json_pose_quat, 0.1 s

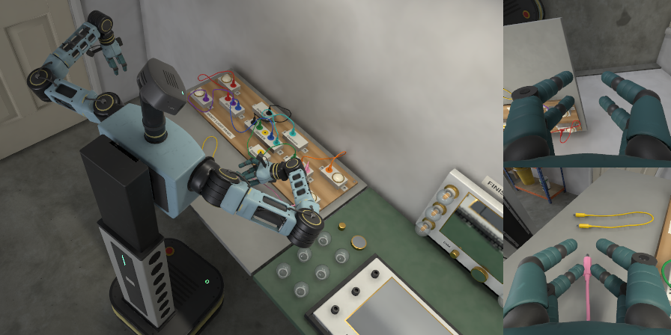R 327 -130 102, -29 82 -50, 94 33 0, 22, tips 19 -19 131, 19 19 131, -19 11 129, -19 -11 129. L 336 528 229, 13 -5 -99, 33 95 0, 33, tips 19 25 131, 19 -25 131, -19 -25 131, -19 24 131. Base. Camera -549 -735 1500, 52 33 -79, 62 -78 7
{"right": {"position": [0.327, -0.130, 0.102], "rotation": [0.409, -0.502, -0.705, -0.290], "gripper": 0.022, "thumb": [0.019, -0.019, 0.131], "index": [0.019, 0.019, 0.131], "middle": [-0.019, 0.011, 0.129], "ring": [-0.019, -0.011, 0.129]}, "left": {"position": [0.336, 0.528, 0.229], "rotation": [0.069, 0.165, 0.984, -0.012], "gripper": 0.033, "thumb": [0.019, 0.025, 0.131], "index": [0.019, -0.025, 0.131], "middle": [-0.019, -0.025, 0.131], "ring": [-0.019, 0.024, 0.131]}, "base": [0.000, 0.000, 0.000]}

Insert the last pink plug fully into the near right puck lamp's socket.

{"right": {"position": [0.361, -0.151, 0.131], "rotation": [0.341, -0.567, -0.698, -0.275], "middle": [-0.019, -0.005, 0.121], "ring": [-0.019, 0.006, 0.121]}}
